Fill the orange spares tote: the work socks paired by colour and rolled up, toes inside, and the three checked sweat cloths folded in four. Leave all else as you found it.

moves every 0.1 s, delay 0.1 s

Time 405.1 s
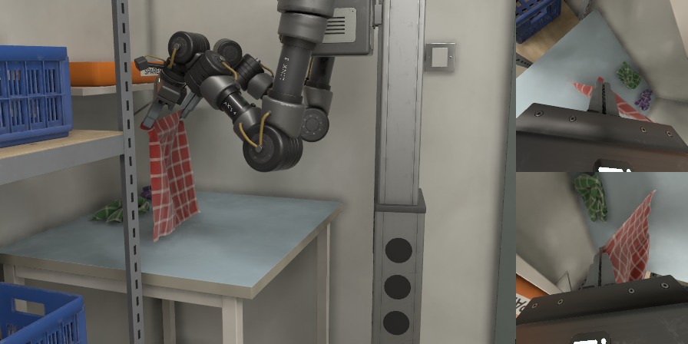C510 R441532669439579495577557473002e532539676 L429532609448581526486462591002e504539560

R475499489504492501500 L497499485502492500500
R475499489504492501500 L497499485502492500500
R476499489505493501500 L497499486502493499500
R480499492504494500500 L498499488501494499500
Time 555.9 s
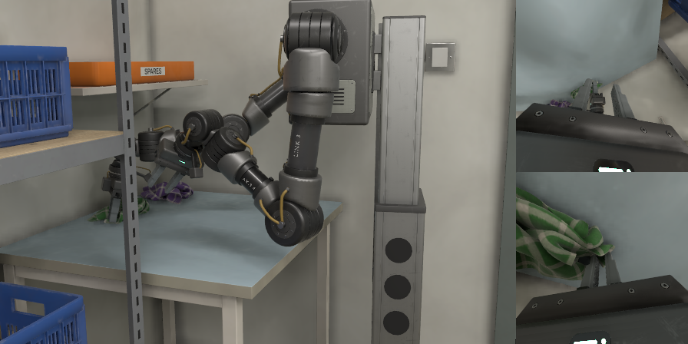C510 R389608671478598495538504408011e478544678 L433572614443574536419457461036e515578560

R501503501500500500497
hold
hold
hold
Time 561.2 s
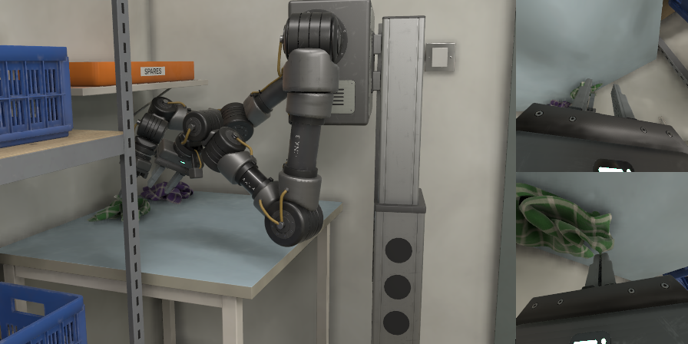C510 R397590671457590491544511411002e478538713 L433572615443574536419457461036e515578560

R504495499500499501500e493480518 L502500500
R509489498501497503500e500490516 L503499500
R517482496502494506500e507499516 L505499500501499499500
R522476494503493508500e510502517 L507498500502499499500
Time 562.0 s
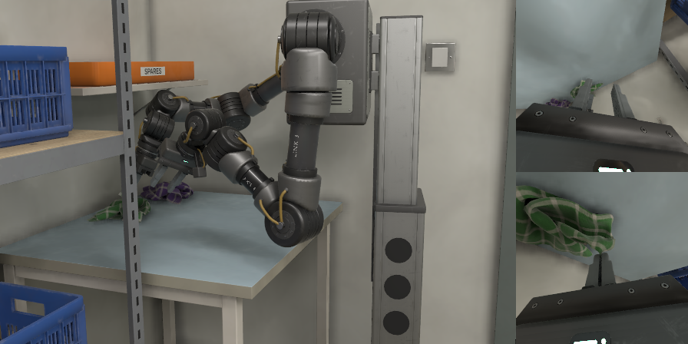C510 R401588670455589490547514413002e478534720 L434572615444575535419458460036e515578559

hold
L502499500
Re501505497
Re506515490
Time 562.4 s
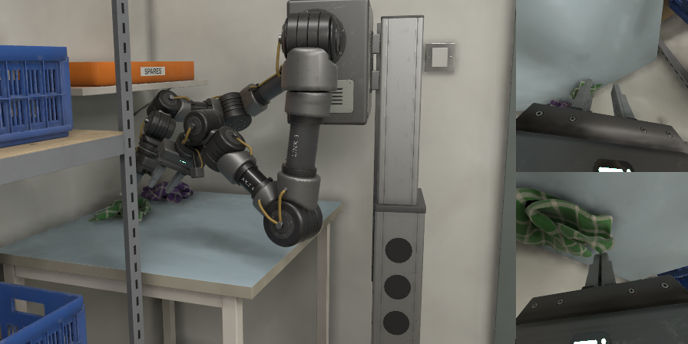C510 R401589670455589490547514413002e478534719 L434572615444575535419457460036e515578559

Re510524483
Re512528477
Re513528474
Re512526473
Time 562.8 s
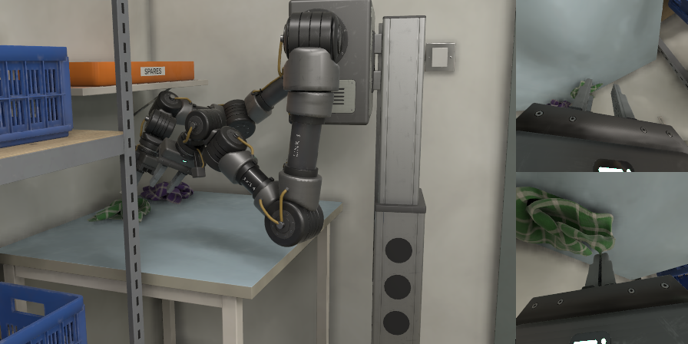C510 R402587670455589490547514413002e481541714 L435571615443574535419457460036e515578559

Re512523471
R501500498e512522470
R501500500e512520469
Re512518470
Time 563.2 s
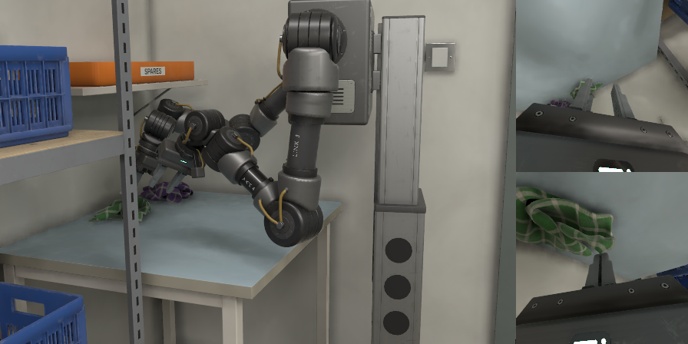C510 R402588670455589490547514413002e487552700 L434572614443575535419457460036e515578558

Re512516471
Re513514474
Re513512477
hold
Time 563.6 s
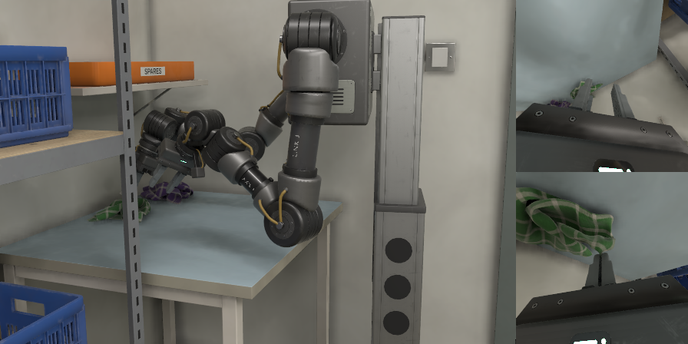C510 R402588670455589490547514413002e491558689 L434572614443575535419457460036e515578558

Re505504493
hold
hold
hold
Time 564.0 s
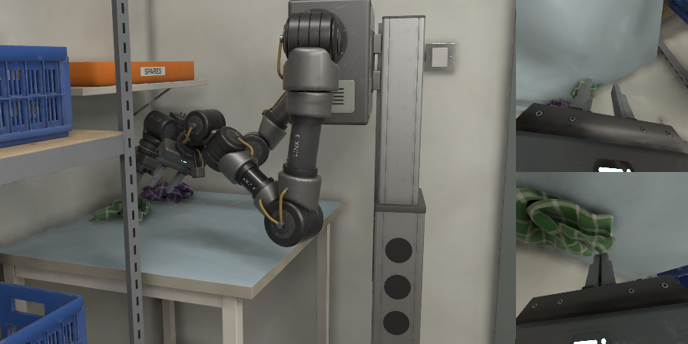C510 R402588670455589490547514413002e493559688 L434572615443575535419457460036e515578558

R501500499
R505501499500500502500
R510503498499500503500
R517505496498500505500
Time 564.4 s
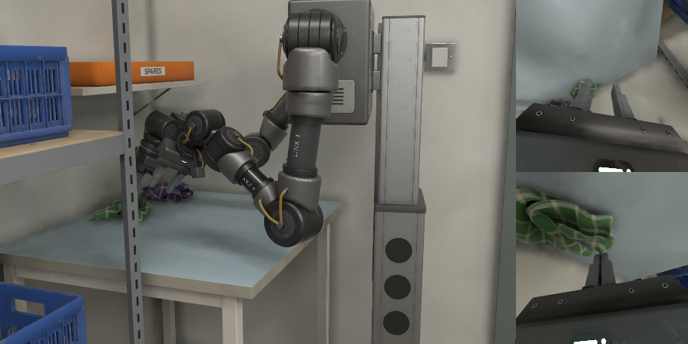C510 R403588670453588490546515413002e493559688 L434572614443575535419457460036e515578558

R522504495498500507500
R526501494499499508500
R526497494500498507500
R526494495500497506500
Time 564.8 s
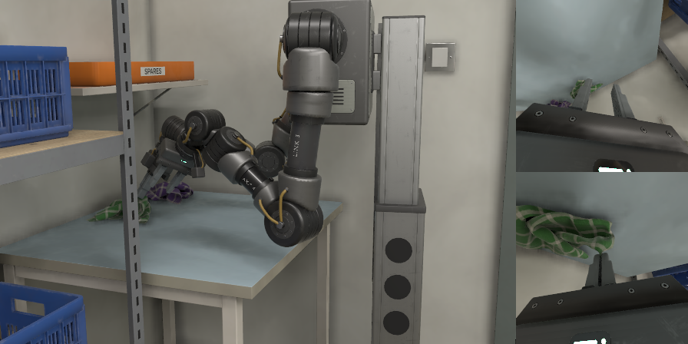C510 R411589668446583488545517413002e504566689 L434572615443575535419457460036e515578559

R525493495501496506500
R521494495501497505500
R515495497501498504500
R510497498500499503500
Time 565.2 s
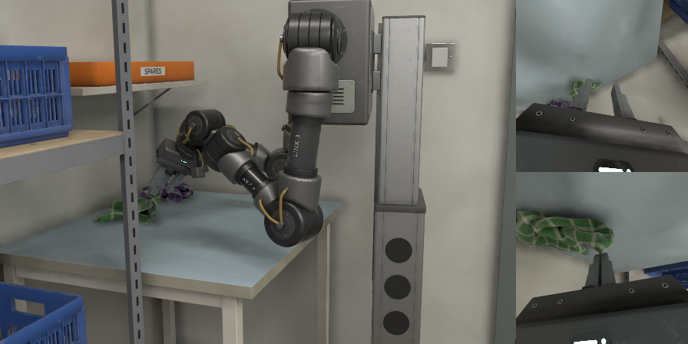C510 R421586666440579487547522415002e515572687 L434572614443575535419457460036e515578559

R505498499
hold
R501500500
hold
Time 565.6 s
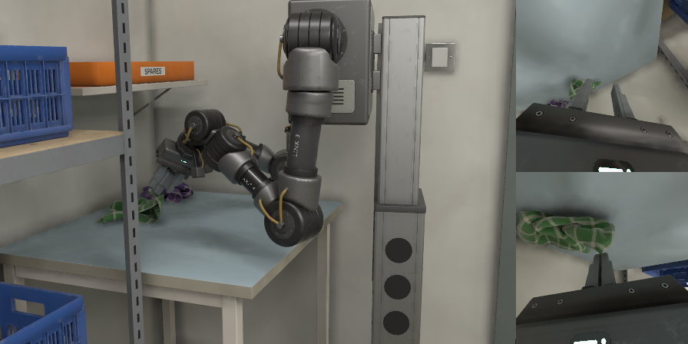C510 R422586666439578486548523415002e517573688 L434572614443575535419457460036e515578558

hold
hold
R500499500
R500497500e498497500
R500494500e498494501 L500501500e506495501
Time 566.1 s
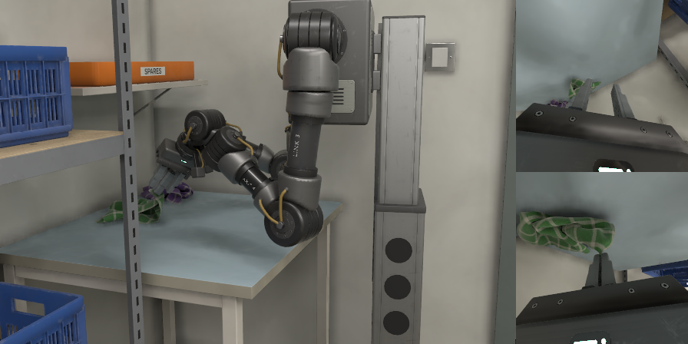C510 R423586666439578486548523415002e517573688 L434572615443575535419457460036e515578558

R500491500e499491502 L500501500e508492499
R500489500e500489500 Le509489497
R500486500e500486501 Le509487495
R500484500e501484501 Le510484494
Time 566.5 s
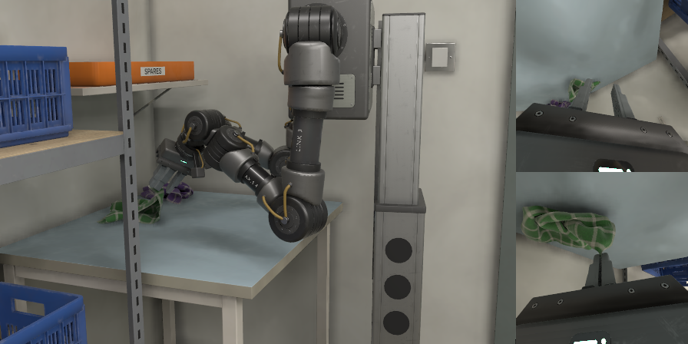C510 R422582666439578486548523415002e517570688 L434572615443574535419457460036e517576558

R500482500e501481501 Le511482494
R500480500e501479501 Le511480494
R500478500e500478501 Le512478494
R500479500e500479501 Le511480496
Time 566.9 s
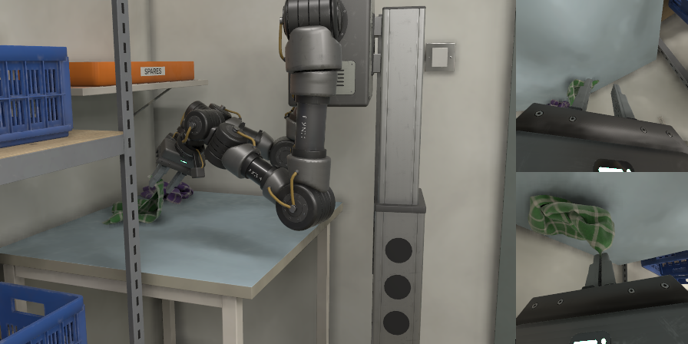C510 R422574666438577486547523415002e516561688 L434572615443574535419457460036e521567556

Re502486500 Le508485498
R499496500500499498500e507488499 Le507485498
Re510488501 Le507485498
Re511489502 Le508484497
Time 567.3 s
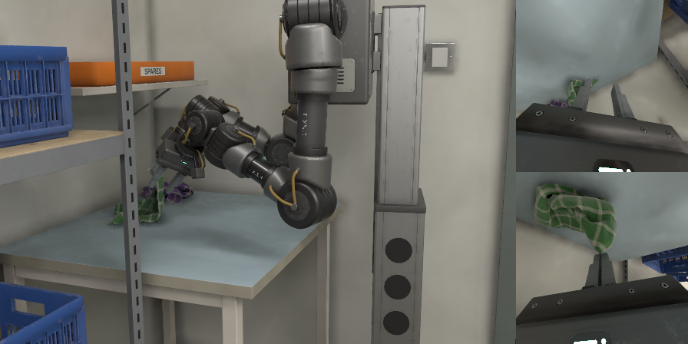C510 R422571666437576487546524415002e514560687 L434572615443574535419457460036e521568556

Re511489503 Le508484497
Re511489503 Le508484497
Re511489503 Le508484497
Re511489503 Le508484497
Re507494482 L500500500e504491498
R501490500e511480503 Le512476496
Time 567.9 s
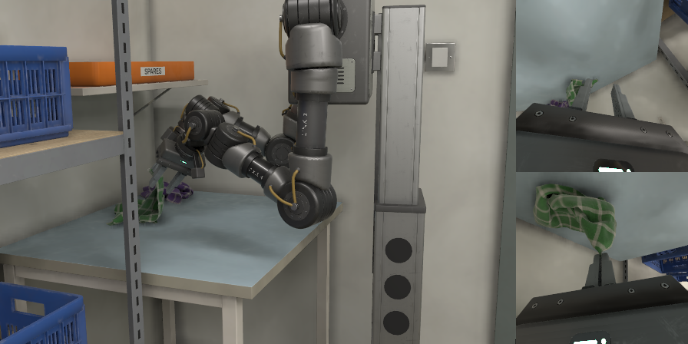C510 R422571666437576487547524415002e515560685 L434572615443574535419457460036e522567556

Re509482512 Le510478496
Re507488515 Le508485498
Re510489501 Le508485499
Re510489501 Le508485498
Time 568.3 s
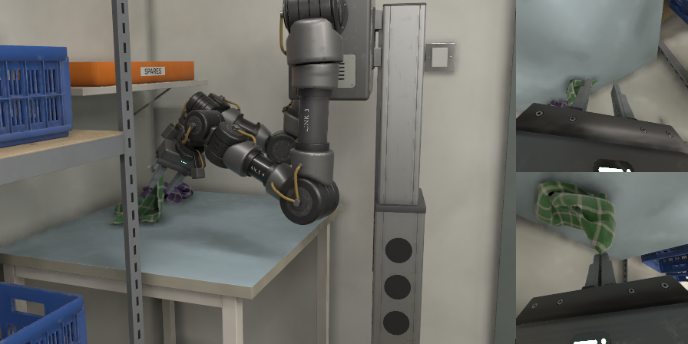C510 R423569666437576487547524415002e514558688 L434572614443575535419457460036e523565555

Re510489502 Le508484498
Re511489502 Le508484498
Re511489502 Le508484498
Re511489502 Le508484498
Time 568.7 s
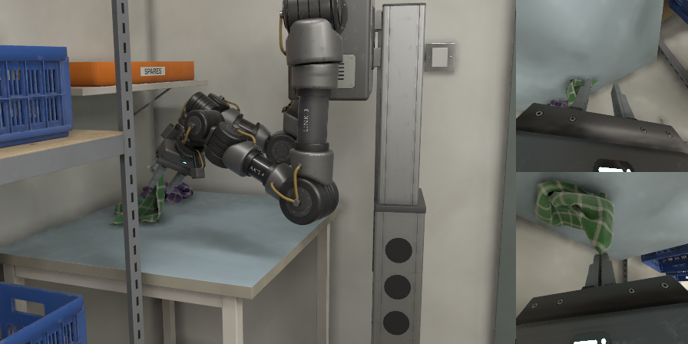C510 R422569666437576487547524415002e514558687 L434572614443574535419457460036e522565555

Re511489502 Le508484498
Re511489502 Le508484498
Re511489502 Le508484498
Re511489502 Le508484498
Re511489502 Le508484498
Re511489502 Le508484498
Re511489502 Le508484498
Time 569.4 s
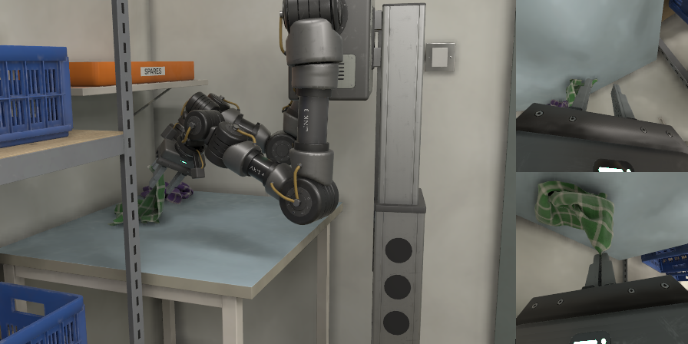C510 R422569666437576487547524415002e514558687 L434572614443575535419457460036e522565555

Re511489502 Le508484498
Re511489502 Le508484498
R500500500500500500500
hold
R500499500
R500495500e500496499 L500496500e504496506
R500488500e500488501 L500488500e504488506
